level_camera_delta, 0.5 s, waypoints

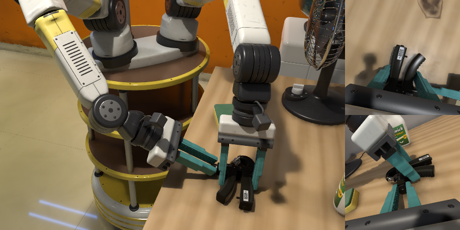R 90 526 541, 87 49 -6, -18 19 -96, 20. L 149 530 496, -5 97 -25, -99 -1 17, 60. Camera 551, 0 58 81, 100 -1 0

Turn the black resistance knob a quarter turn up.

R501501505458500507480 L499500500500500499490
